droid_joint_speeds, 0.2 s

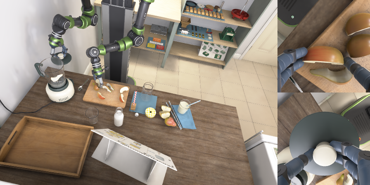R joints 10 -20 138 -13 -80 -162, 366 -296 183, 0 0 -100, -86 50 0, 23, tips 0 -21 144, 12 19 146, -12 20 146. L joints -46 2 92 -40 -90 -96, 408 -19 35, 0 0 -100, 77 63 0, 64, tips 0 42 145, 12 -36 146, -12 -42 146. Torso joints 666. Base. Camera 1220 289 1010, -63 0 -78, -15 98 12

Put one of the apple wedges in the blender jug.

[0.00, 0.00, 0.00, 0.00, 0.00, 0.00, 0.94, 0.000, 0.000, 0.000, 0.000, 0.000, 0.000, 0.000, 0.000, 0.000, 0.00, 0.06, 0.32, 0.01, -0.27, -0.26, 0.61, 0.000, 0.000, 0.000, 0.000, 0.000, 0.000, 0.000, 0.000, 0.000, 0.000, 0.000, 0.000, 0.00]
